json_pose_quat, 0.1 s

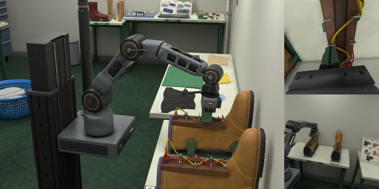R 558 -82 165, -8 -3 -100, -17 99 -1, 3. Base. Camera 668 -1458 799, -25 90 -36, 96 26 0
{"arm": {"position": [0.558, -0.082, 0.165], "rotation": [0.040, 0.083, -0.996, 0.009], "gripper": 0.003}, "base": [0.000, 0.000, 0.000]}

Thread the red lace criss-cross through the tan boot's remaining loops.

{"arm": {"position": [0.558, -0.080, 0.168], "rotation": [0.090, 0.057, -0.994, 0.009], "gripper": 0.000}}
